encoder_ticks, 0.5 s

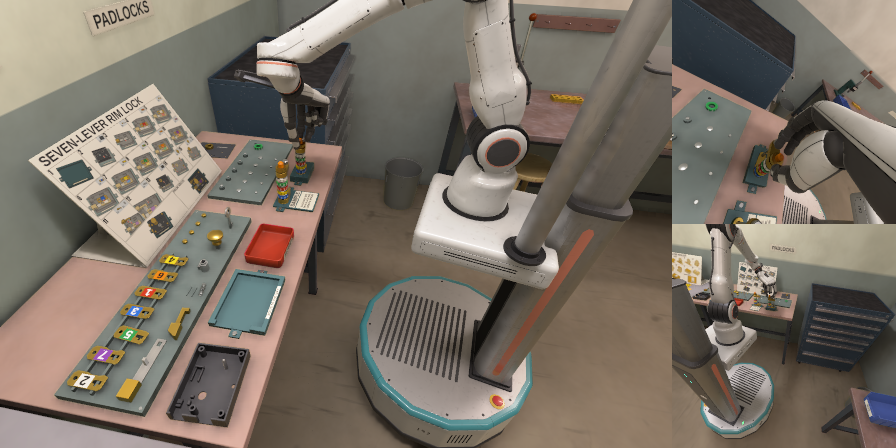R joints -16 17 105 -65 89 97, 575 -4 955, 1 -3 -100, -1 -100 3, 28, tips 21 41 177, 34 91 178, 9 91 178, -14 59 85, -31 58 76. Torso joints 476. Base. Camera 148 850 1443, 26 -72 -65, -93 -36 3
1870,2239,3242,1308,3056,3151,28,21,41,177,34,91,178,9,91,178,-14,59,85,-31,58,76,476,0,0,2048

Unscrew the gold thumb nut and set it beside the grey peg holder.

1952,2443,2939,1347,3506,3311,28,21,41,177,33,92,178,9,92,178,-14,57,93,-29,55,83,476,0,0,2048
